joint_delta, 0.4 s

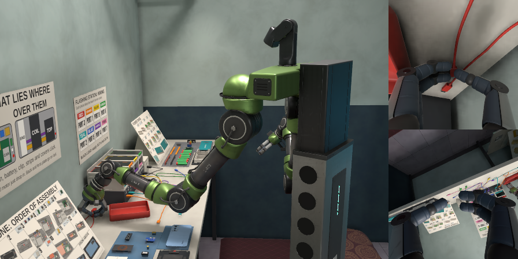R joints 56 4 130 27 -95 -136, 418 -453 127, 57 46 -68, -40 88 26, 19, tips 0 -19 130, 12 17 131, -12 18 130. L joints 13 32 75 -26 -67 -129, 715 408 4, 22 -3 -97, 51 85 9, 4, tips 0 10 128, 12 -11 131, -12 -11 131. Torso joints 508. Base. Camera -642 1300 735, 64 -74 -23, -76 -65 -3

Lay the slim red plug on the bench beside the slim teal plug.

R500500500500500500499t500500500i500500500m500500499 L500501508502492495496t500494497i500506497m500505498 B500500500
